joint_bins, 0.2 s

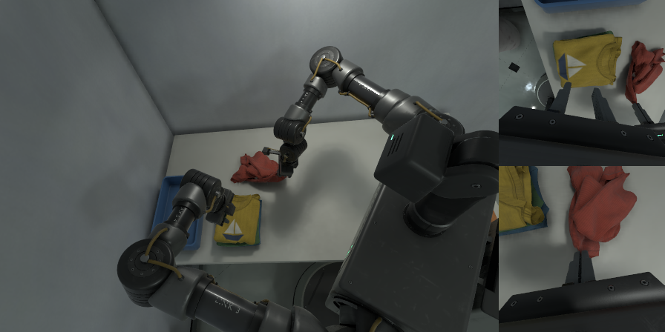R joints 90 31 -118 118 -62 -29 -38, 482 -213 115, 29 2 -96, 49 -86 13, 2. L joints 100 15 -109 98 -63 6 5, 524 69 212, 3 -16 -99, 20 -97 17, 40. Torso joints 800. Base. Camera 152 286 1074, 40 -40 -83, -83 -53 -14

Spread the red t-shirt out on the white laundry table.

139 148 137 140 133 138 116 0 128 128 128 128 128 128 128 93 128 128 128 128
